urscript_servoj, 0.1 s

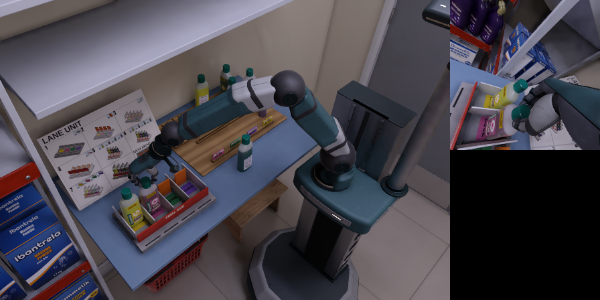R joints 40 30 92 21 -7, 555 -397 1041, -5 -6 -100, 83 -56 -1, 24, tips 16 26 125, 21 66 125, 4 65 126. Torso joints 647. Base. Camera 897 355 2022, -47 -50 -72, -74 68 1
servoj([0.6928, 0.5209, 1.6076, 0.3687, -0.1294])
rq_move(190)
set_thumb([0.016, 0.026, 0.125])
set_index([0.021, 0.066, 0.125])
set_middle([0.004, 0.065, 0.126])
set_torso([0.647])
set_base([0.000, 0.000, 0.0000])

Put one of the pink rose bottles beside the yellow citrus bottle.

servoj([0.6938, 0.5259, 1.6115, 0.3597, -0.1305])
rq_move(229)
set_thumb([0.016, 0.043, 0.120])
set_index([0.020, 0.055, 0.122])
set_middle([0.004, 0.057, 0.123])
set_base([0.000, 0.000, -0.0005])
